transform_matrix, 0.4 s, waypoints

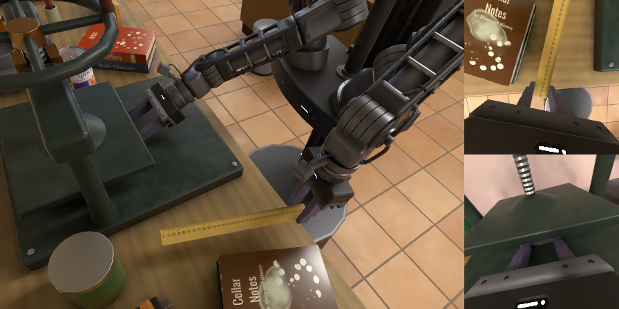R 705 24 59, 89 11 -45, 12 -99 0, 54. L 418 371 74, 12 -3 -99, -19 -98 0, 33. Camera 735 571 637, -34 -53 -78, -90 42 10
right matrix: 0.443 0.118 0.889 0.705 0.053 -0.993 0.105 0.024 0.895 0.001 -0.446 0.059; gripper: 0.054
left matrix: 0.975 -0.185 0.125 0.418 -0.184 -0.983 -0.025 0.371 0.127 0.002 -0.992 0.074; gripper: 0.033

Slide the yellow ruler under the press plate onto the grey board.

right matrix: 0.565 0.114 0.817 0.624 0.064 -0.993 0.095 -0.097 0.823 -0.002 -0.569 0.093
left matrix: 0.991 -0.010 0.135 0.436 -0.009 -1.000 -0.004 0.241 0.135 0.002 -0.991 0.076; gripper: 0.000
